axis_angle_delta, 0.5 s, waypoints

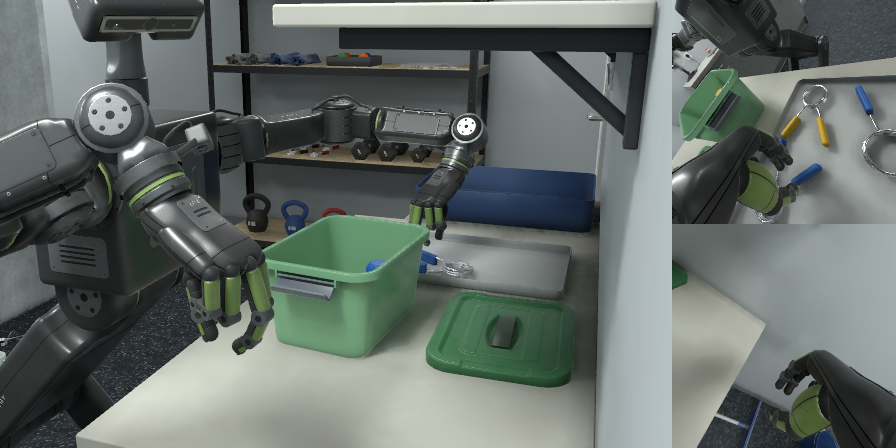R 393 -375 197, 0 0 -100, 100 -10 0, 24, tips 15 27 124, 23 66 126, 6 66 125, -10 40 66, -22 39 59. L 411 428 64, 8 4 -100, 57 82 8, 23, tips 15 -28 124, 24 -66 125, 6 -67 126, -10 -40 66, -21 -39 60. Base. Camera 711 -925 487, -34 90 -28, 94 35 0

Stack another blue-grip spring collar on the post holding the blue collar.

right position: 0.0 0.0 -0.1; rotation: 0.69 0.70 -0.19 0.1; gripper: 2.5; thumb: 0.0 0.0 0.0; index: 0.0 0.0 0.0; middle: 0.0 0.0 0.0; ring: 0.0 0.0 0.0; little: 0.0 0.0 0.0
left position: 0.2 0.0 -4.1; rotation: -0.07 -0.71 -0.70 0.7; gripper: 2.4; thumb: 0.0 -0.1 0.0; index: 0.0 0.0 0.0; middle: 0.0 0.0 0.0; ring: 0.0 0.0 0.0; little: 0.0 0.0 0.0
base: 0.0 0.0 0.0
